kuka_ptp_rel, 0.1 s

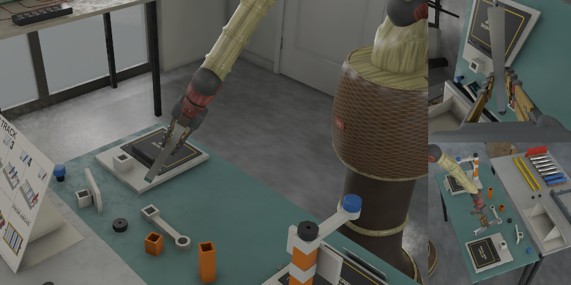R joints -3 36 44 66 -56 23 -3, 751 -51 149, 34 -30 -89, -75 49 -45, 24. Torso joints 356. Base. Camera 1009 1295 1050, -24 -80 -55, -96 28 1

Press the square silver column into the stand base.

PTP_REL {A1 -1.12, A2 0.92, A3 0.12, A4 -1.68, A5 -5.27, A6 4.27, A7 -1.03}
GRIP(0.5)
